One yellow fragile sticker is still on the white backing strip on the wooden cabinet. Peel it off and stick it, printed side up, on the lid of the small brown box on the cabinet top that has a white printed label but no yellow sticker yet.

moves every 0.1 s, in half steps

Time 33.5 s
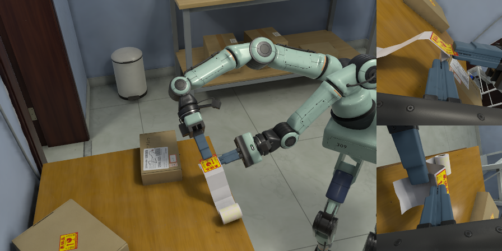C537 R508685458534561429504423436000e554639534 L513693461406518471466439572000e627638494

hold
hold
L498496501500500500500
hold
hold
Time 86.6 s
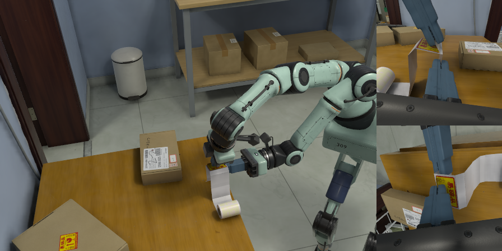C537 R514690458489591540524542413000e571639490 L517699460404500473473517595000e625645489

R499492503
R499490503
R499490503
R499488503 L501504497
R499488503
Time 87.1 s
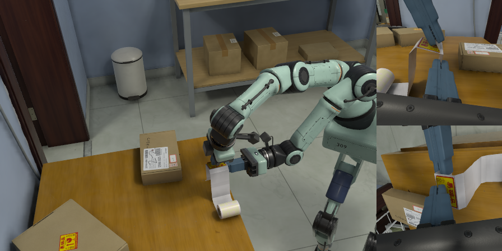C537 R514689459489591540525542413000e571638490 L517698460404499473473517595000e625645489

R498486504
R498486504
R499486506
R499486506 L503512498
R499486506
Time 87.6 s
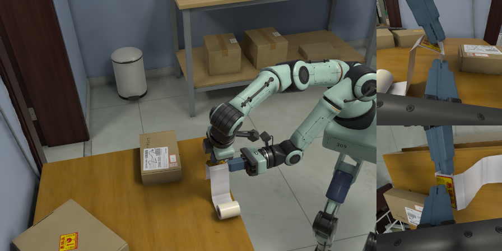C537 R514687459489591540524541412000e571637490 L517697460404498473473517595000e625645489

R498484504
R498484504
R500502500500500500500 L500500500500500500500
R499504498501500502500
hold
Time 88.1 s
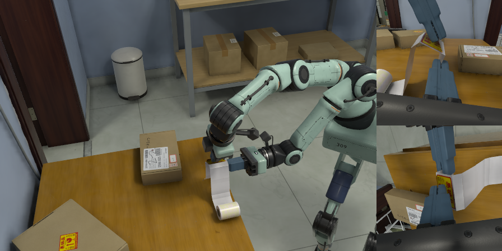C537 R514686459490591540524541412000e571637491 L517697460404497473473517595000e625645489

hold
hold
hold
R500502500493496497500 L503498501
R500502500484496494500 L506496501
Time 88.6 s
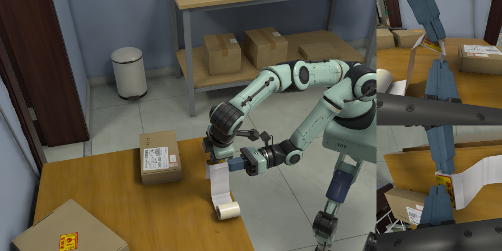C537 R514687459489591539524541412000e571637491 L517697460404498473473517595000e625645489

R499498503470496491500 L504494502
R499494503460498488500 L502494503
R499492503452500487500 L502492503
R500492500449500486500 L501492502
R500494500447500486500 L501492502
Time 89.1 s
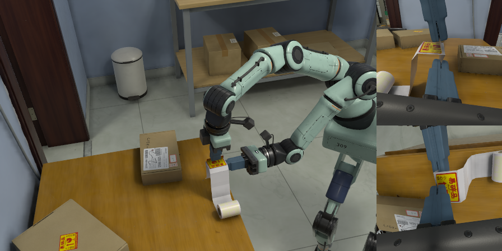C537 R514686460496599515527516405000e568627504 L517696461404498473473517595000e625644490

R498494501447500486500 L501492502
R499496503447500486500 L499492503
R499496503447500486500
R499498503447500486500 L499494503
R499498503448500484500 L501494502
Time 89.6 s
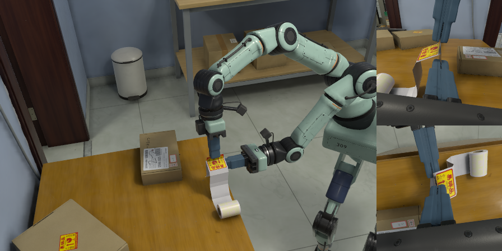C537 R513685460506598480527479406000e567620520 L517695461404498473473517595000e625643490

R499498503448500484500 L500494500
R498500504448500484500 L500494500
R498500504448500484500 L498494501
R498500504448500484500 L499494503
R499502503448500484500 L499494503
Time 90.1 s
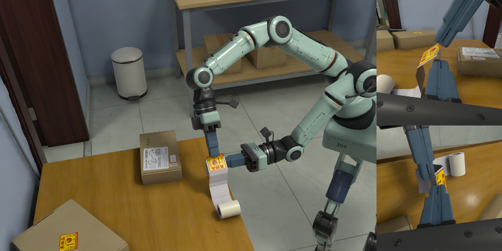C537 R513685461516583447523445420000e565620533 L517694461404498473474517595000e626642490

R499502503449500486500 L499494503
R499502503455500487500 L500494500
R498502504462500490500 L500494500499500503500
R498500504476500492500 L500496500
hold
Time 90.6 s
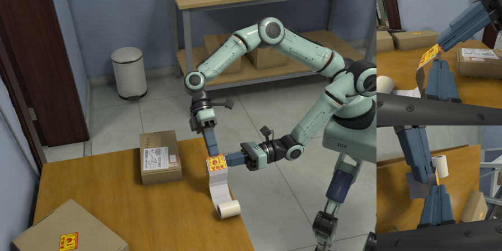C537 R513685461522563425518422440000e561625542 L517693462404498474474517595000e626642490

R498502501
R500502500
hold
hold
hold
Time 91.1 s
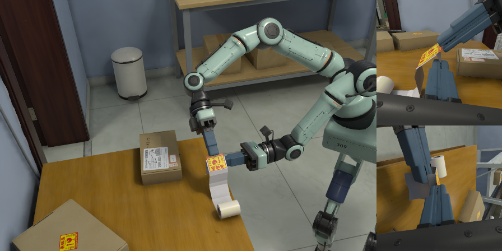C537 R513685461522561424517421442000e561626543 L517693462404498473473517595000e626642490

hold
hold
R500502500500500500510
R500502500500500500507
hold
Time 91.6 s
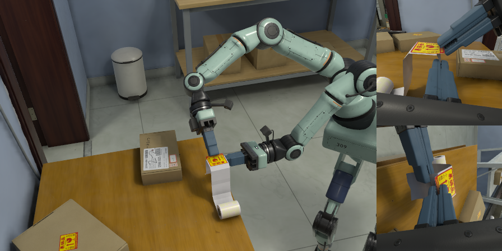C537 R513686461522561424517421441005e561626543 L517693462404497473473517595000e626642490

hold
R501500497
R501502494
R501504494
R503506493
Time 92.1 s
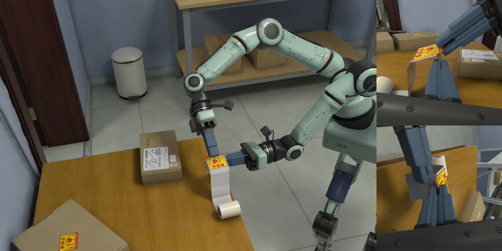C537 R513686460522561424517421441005e561626542 L517693462404497473473517595000e626642490

R503504493
hold
hold
hold
R500502500500500500495
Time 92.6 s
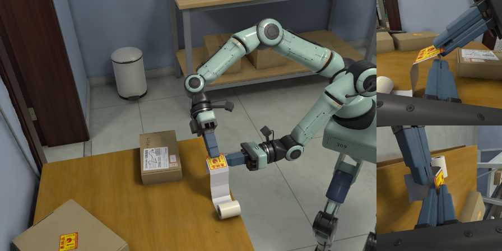C537 R514686460522561424517421441005e561626542 L517693462404497473473517595000e626642490

hold
hold
L500498500500500500500
hold
hold
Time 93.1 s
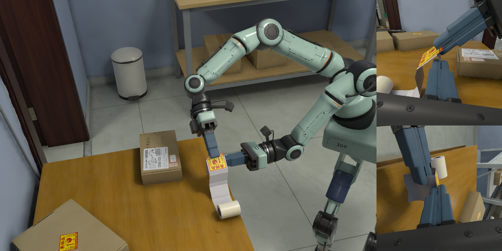C537 R514686460522561424517421442000e561627542 L517693462404498474474517595000e626642490

hold
L499498498489500498500
L501498497479498495500
L501496494467498491500
L501496494459498489500
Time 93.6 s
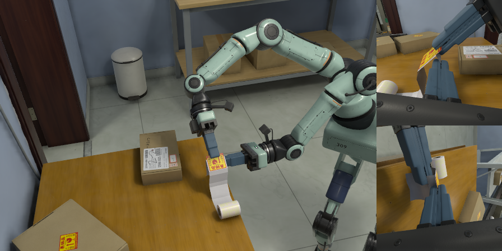C537 R514686460522561424517421442000e561627542 L517693461404498473474529592000e626642492

L502496492453498488500
L502496492451498488500
L501494494448498487500
L501494494448498487500
L501494494448498487500
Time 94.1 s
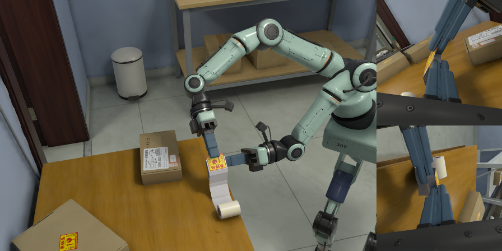C537 R513686460522561424517420442000e561627542 L518692460404498473478561576000e626643497

L501492494451498488500
L501492494451498488500
L501492494451498488500
L501492494456498489500
L502492496463500491500
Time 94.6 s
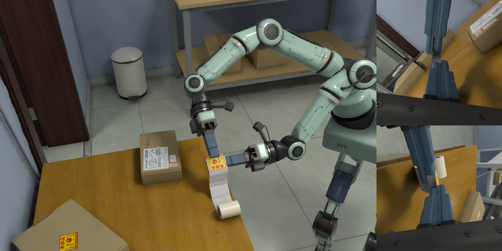C537 R514686460522560424517420442000e561627542 L518691459404498473484584552000e626645502

L501494497475500495500
hold
hold
hold
hold
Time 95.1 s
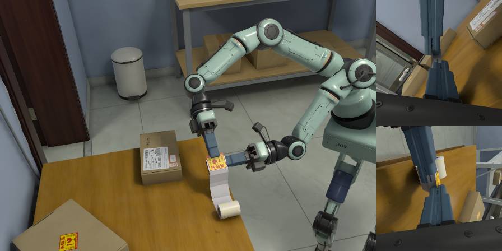C537 R514686460522560423517420442000e561627542 L518691459404498474486588545000e626646504

hold
hold
hold
R499502503
R499498503
R499496503
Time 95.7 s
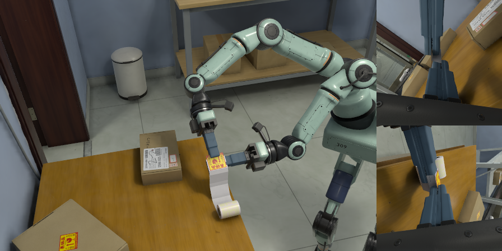C537 R513686460522560423517420442000e561626542 L518691459404498474486588545000e626646504

R499494503
R499494506
R499492506
R498492508
hold
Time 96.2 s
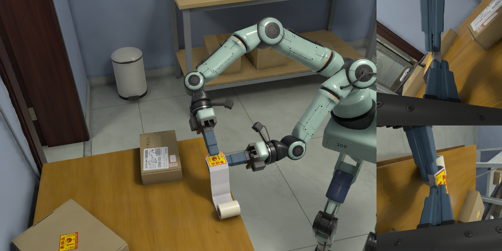C537 R513684461522561424517421441000e561626542 L518690459404497473485588545000e626646504

R499494506
hold
hold
hold
hold
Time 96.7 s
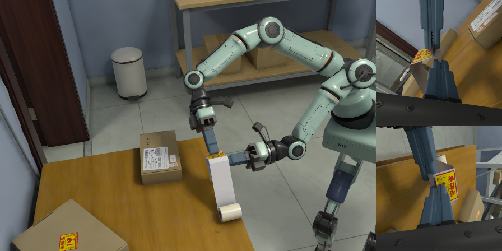C537 R513684461522561424517421441000e561625543 L518691459404497473485588545000e626646504

hold
hold
hold
hold
hold
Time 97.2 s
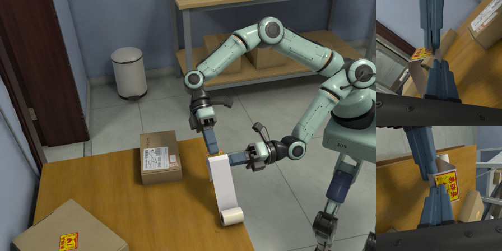C537 R513684461522561424517421441000e561625543 L518691459404497473485588545000e626646504

hold
hold
R502504496
R503508493
R503512491
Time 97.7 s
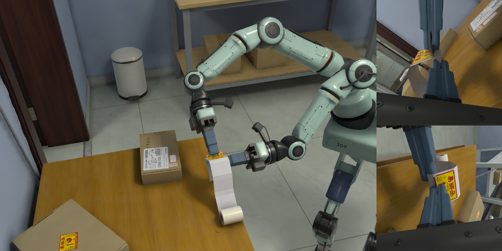C537 R513685461522561424517421441000e561625542 L518691459404498473485588545000e626646504

R503514491
hold
hold
hold
hold
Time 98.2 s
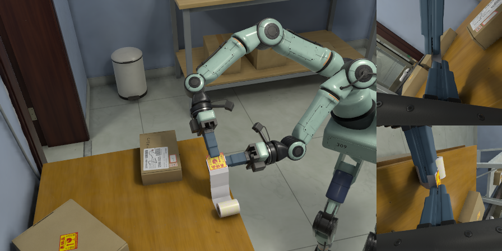C537 R514686460522561424517421442000e561626542 L518691459404498474486588545000e626646504

hold
R500502500
hold
hold
hold
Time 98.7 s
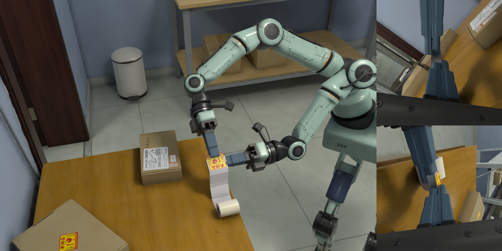C537 R514686460522561424517421442000e561626542 L518691459404498474486588545000e626646504

hold
hold
R500502500503500501500
R500502500509500503500
R500502500521500505500
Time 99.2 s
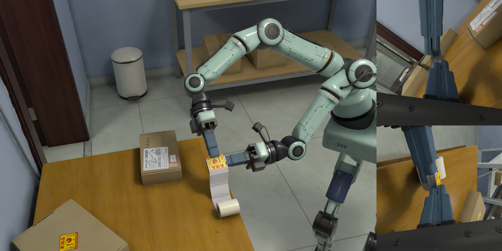C537 R514686460522562425517422440000e561626542 L518691459404498474486588545000e626646504

R500502500533500509500
R500500500542500512500
R500500500548500513500
R500500500552500516500
R499500498552500516500
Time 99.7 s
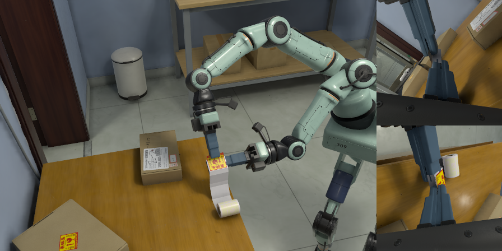C537 R514686459516583446523444421000e564621533 L518691459404498473485588545000e626646504

R501500497552500516500
R501500497552500516500
R502500499552500516500
R502500499552500516500
R501500497553500517500
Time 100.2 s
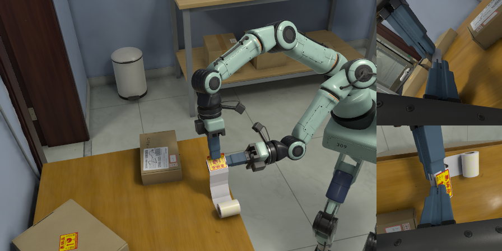C537 R514685459507597478527477407000e567620521 L518691459404497473485588545000e626646504

R501502497555500516500
R501502497552500516500
R501502497545500513500
R501502497537500511500e502534446
R502504496524500508500
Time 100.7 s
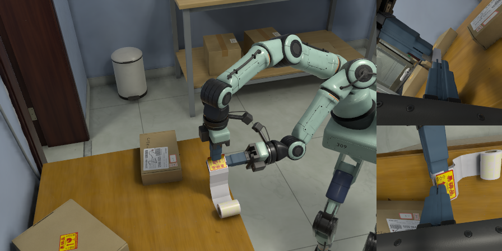C537 R514685458498600509528509404000e568625507 L518691459404498473485588545000e626646504

R503506493
R503508493
R503508491
R505510489
R504510488
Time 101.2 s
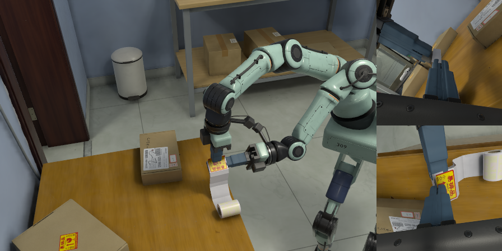C537 R514686457497599513527514405000e568627504 L518691458404498473485588545000e626646503

R504510488
R504510488
hold
hold
L498492508498502501500
